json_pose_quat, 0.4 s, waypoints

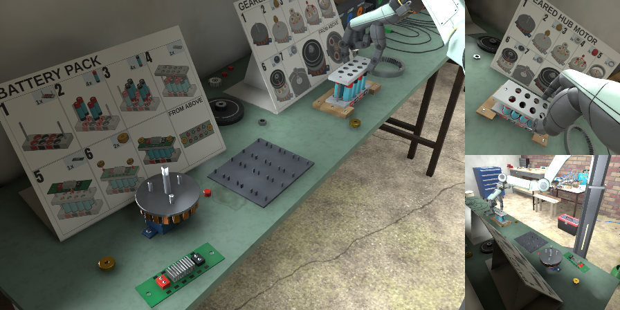R 647 227 99, -9 6 -99, 54 84 0, 33, tips 19 20 149, 20 91 150, 8 54 76, -13 52 67. Base. Camera -537 393 642, 79 12 -60, 14 -99 -1
{"arm": {"position": [0.647, 0.227, 0.099], "rotation": [0.054, -0.278, -0.959, -0.014], "gripper": 0.033, "thumb": [0.019, 0.020, 0.149], "index": [0.020, 0.091, 0.150], "middle": [0.008, 0.054, 0.076], "ring": [-0.013, 0.052, 0.067]}, "base": [0.000, 0.000, 0.000]}

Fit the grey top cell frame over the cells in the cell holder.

{"arm": {"position": [0.646, 0.227, 0.089], "gripper": 0.018, "thumb": [0.021, 0.040, 0.145], "index": [0.022, 0.072, 0.147]}}
